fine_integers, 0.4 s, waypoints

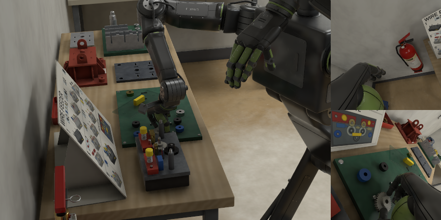R 358 -280 879, -14 0 -99, 2 -100 0, 15, tips 18 26 106, 17 68 107, 7 44 74, -10 40 66, -21 40 59. L 403 211 1279, 0 0 -100, -100 0 0, 96, tips 15 12 123, 21 -106 124, 4 -106 125, -13 -107 122, -28 -104 102. Base. Camera 1109 1028 1766, -45 -76 -47, -85 53 -4
35794,-27972,87882,31318,380,-2244,1545,1762,2567,10627,1707,6847,10744,661,4377,7393,-977,4005,6562,-2094,3952,5914,40268,21091,127850,22218,-22180,-17,9600,1504,1199,12309,2109,-10564,12424,398,-10618,12530,-1254,-10690,12154,-2814,-10437,10222,0,0,0

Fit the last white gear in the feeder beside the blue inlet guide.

35801,-27977,87860,31329,384,-2253,688,1762,3067,10627,1778,5989,10742,662,4379,7404,-985,4023,6546,-2142,3952,5850,40301,21071,127842,22214,-22174,-12,9600,1504,1199,12309,2109,-10564,12424,398,-10618,12530,-1254,-10690,12154,-2814,-10437,10222,3,-1,0
